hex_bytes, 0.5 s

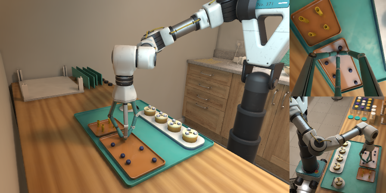R -62 389 614, 0 100 0, 95 0 -32, 11, tips 0 -11 199, 10 6 199, -10 7 199. Base. Camera 414, 1 35 94, 100 -4 0

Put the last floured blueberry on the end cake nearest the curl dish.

CEC84A667800800800FFF800800800800800800800800800800800800
